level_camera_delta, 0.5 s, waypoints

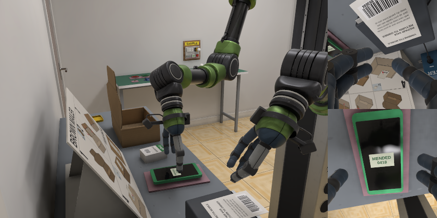R 17 376 668, 0 100 1, -22 -1 98, 88, tips 0 -53 145, 12 51 147, -12 51 147. L 137 287 452, -50 86 14, -28 -1 -96, 23, tips 0 21 145, 12 -20 146, -12 -20 146. Base. Camera 1376, -1 32 95, 100 4 0

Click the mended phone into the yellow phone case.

R500518501499500500501t500500500i500500500m500500500 L500500500t500500500i500500500m500500500 B500500500
